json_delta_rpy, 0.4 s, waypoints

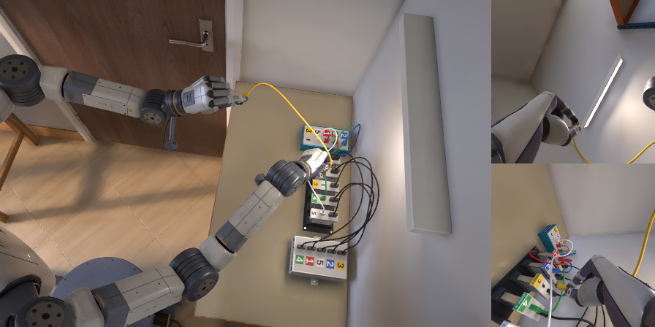R 766 -451 997, 28 -60 -75, 90 43 -1, 0, tips 16 40 125, 17 52 126, 7 44 65, -10 42 58, -22 41 53. L 686 -204 1248, 73 -67 -15, 15 36 -92, 0, tips 16 -40 124, 16 -59 125, 7 -45 63, -10 -43 56, -22 -41 51. Base. Camera 276 -483 2000, 35 21 -91, 60 -80 4

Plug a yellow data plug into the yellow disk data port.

{"right": {"position": {"x": 7.9, "y": -12.8, "z": -39.8}, "rotation": {"roll": -0.2, "pitch": -0.1, "yaw": 0.1}, "thumb": {"thumb_x": -0.6, "thumb_y": 9.0, "thumb_z": -2.9}, "index": {"index_x": 0.3, "index_y": -8.8, "index_z": -3.0}, "middle": {"middle_x": 0.0, "middle_y": 0.0, "middle_z": -0.1}, "ring": {"ring_x": -0.7, "ring_y": -0.4, "ring_z": 0.8}, "little": {"little_x": 0.3, "little_y": 0.0, "little_z": -0.1}}, "left": {"position": {"x": 0.1, "y": 0.5, "z": -0.6}, "grip": 0.01, "thumb": {"thumb_x": 2.0, "thumb_y": -14.9, "thumb_z": -5.9}, "index": {"index_x": 2.4, "index_y": 15.1, "index_z": -5.7}, "middle": {"middle_x": -0.1, "middle_y": 0.5, "middle_z": 0.6}, "ring": {"ring_x": -0.3, "ring_y": 0.6, "ring_z": 0.0}, "little": {"little_x": 0.5, "little_y": 0.4, "little_z": 0.4}}, "base": {"forward": 0.0, "left": -0.1, "turn_left": 0.0}}
